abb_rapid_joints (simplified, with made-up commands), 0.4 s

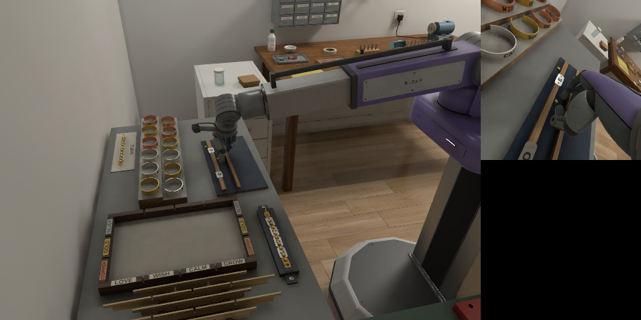R joints 3 81 197 -31 -80 91, 734 -124 15, 0 12 -99, 1 -99 -12, 2, tips 18 33 104, 18 63 105, 7 36 87, -9 31 78, -18 32 70. Torso joints 683. Base. Camera 808 822 652, -12 -82 -56, -99 15 -1
MoveAbsJ [3.3,81.1,196.7,-30.6,-80.3,91.3], v10, fine, tool0;
g_MoveTo 1.8;
Set_thumb [17.7,32.6,104.2];
Set_index [18.1,63.0,104.9];
Set_middle [6.6,35.9,86.6];
Set_ring [-8.6,31.5,78.3];
Set_little [-18.2,32.1,70.2];
Set_torso [683.5];
Set_base [0.0,0.0,0.0];

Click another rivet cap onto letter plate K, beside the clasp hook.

MoveAbsJ [3.4,80.7,200.6,-30.6,-79.9,91.2], v40, fine, tool0;
g_MoveTo 1.9;
Set_thumb [17.7,32.5,104.2];
Set_index [18.1,62.8,104.9];
Set_middle [6.3,35.5,86.0];
Set_ring [-8.6,31.4,77.8];
Set_little [-18.0,32.3,70.8];
Set_base [0.1,0.1,0.0];
